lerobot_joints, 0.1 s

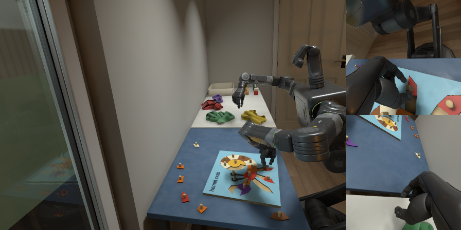R joints 117 89 -95 98 122 -78 -53, 419 -421 154, 0 0 -100, 46 89 0, 12, tips 15 28 124, 15 66 126, 6 43 74, -10 40 66, -22 40 59. L joints 108 64 -108 122 125 -76 -90, 304 211 43, 0 0 -100, 77 64 0, 11, tips 15 -29 125, 16 -66 126, 7 -45 65, -10 -42 58, -22 -40 53. Torso joints 174. Base. Camera 441 1207 639, 29 -91 -30, -96 -27 -11
{"right_j1.pos": 116.9, "right_j2.pos": 88.6, "right_j3.pos": -95.5, "right_j4.pos": 98.0, "right_j5.pos": 121.6, "right_j6.pos": -78.3, "right_j7.pos": -53.5, "right_grip.pos": 12, "right_thumb_x.pos": 14.9, "right_thumb_y.pos": 28.0, "right_thumb_z.pos": 124.3, "right_index_x.pos": 14.8, "right_index_y.pos": 66.0, "right_index_z.pos": 125.9, "right_middle_x.pos": 6.3, "right_middle_y.pos": 43.0, "right_middle_z.pos": 73.7, "right_ring_x.pos": -9.8, "right_ring_y.pos": 40.3, "right_ring_z.pos": 65.8, "right_little_x.pos": -21.7, "right_little_y.pos": 39.6, "right_little_z.pos": 59.3, "left_j1.pos": 107.9, "left_j2.pos": 63.7, "left_j3.pos": -108.4, "left_j4.pos": 122.5, "left_j5.pos": 124.7, "left_j6.pos": -76.1, "left_j7.pos": -90.5, "left_grip.pos": 12, "left_thumb_x.pos": 15.4, "left_thumb_y.pos": -28.8, "left_thumb_z.pos": 124.8, "left_index_x.pos": 15.6, "left_index_y.pos": -65.7, "left_index_z.pos": 125.5, "left_middle_x.pos": 6.8, "left_middle_y.pos": -44.6, "left_middle_z.pos": 64.5, "left_ring_x.pos": -10.1, "left_ring_y.pos": -42.1, "left_ring_z.pos": 57.6, "left_little_x.pos": -22.1, "left_little_y.pos": -40.5, "left_little_z.pos": 53.5, "t1.pos": 174.0, "forward.pos": 0.0, "left.pos": 0.0, "turn_left.pos": 0.0}

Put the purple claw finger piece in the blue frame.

{"right_j1.pos": 116.9, "right_j2.pos": 88.6, "right_j3.pos": -95.5, "right_j4.pos": 97.9, "right_j5.pos": 121.7, "right_j6.pos": -78.3, "right_j7.pos": -53.5, "right_grip.pos": 12, "right_thumb_x.pos": 14.9, "right_thumb_y.pos": 27.2, "right_thumb_z.pos": 124.3, "right_index_x.pos": 14.6, "right_index_y.pos": 66.3, "right_index_z.pos": 125.4, "right_middle_x.pos": 6.2, "right_middle_y.pos": 43.1, "right_middle_z.pos": 73.7, "right_ring_x.pos": -9.9, "right_ring_y.pos": 40.4, "right_ring_z.pos": 65.9, "right_little_x.pos": -21.4, "right_little_y.pos": 39.5, "right_little_z.pos": 58.9, "left_j1.pos": 109.1, "left_j2.pos": 60.6, "left_j3.pos": -106.2, "left_j4.pos": 123.5, "left_j5.pos": 126.7, "left_j6.pos": -76.4, "left_j7.pos": -87.3, "left_grip.pos": 12, "left_thumb_x.pos": 15.6, "left_thumb_y.pos": -27.8, "left_thumb_z.pos": 124.7, "left_index_x.pos": 15.6, "left_index_y.pos": -66.2, "left_index_z.pos": 125.6, "left_middle_x.pos": 6.8, "left_middle_y.pos": -42.7, "left_middle_z.pos": 71.0, "left_ring_x.pos": -10.1, "left_ring_y.pos": -41.0, "left_ring_z.pos": 62.8, "left_little_x.pos": -21.1, "left_little_y.pos": -39.5, "left_little_z.pos": 57.8, "t1.pos": 174.0, "forward.pos": 0.0, "left.pos": 0.2, "turn_left.pos": 0.0}
